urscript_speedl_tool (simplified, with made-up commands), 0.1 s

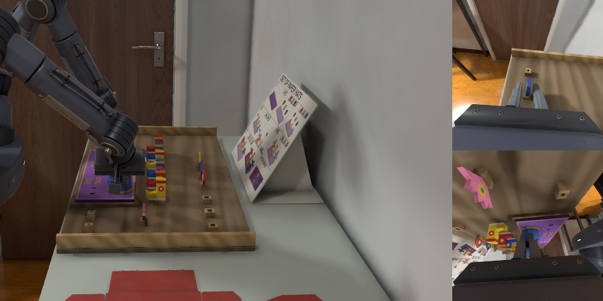R -226 541 1456, -8 71 70, -99 0 -12, 6. L -349 567 1950, -9 61 79, 99 0 11, 22. Base. Camera 631, 1 30 95, 100 -4 0

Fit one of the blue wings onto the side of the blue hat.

right: speedl(in_tool([0.000, 0.000, 0.000, 0.00, 0.00, 0.00]), a=5)
right: rq_move(255)
left: speedl(in_tool([-0.001, 0.004, 0.002, 0.00, 0.00, 0.00]), a=5)
left: rq_move(205)
set_base([0.000, 0.000, 0.00])
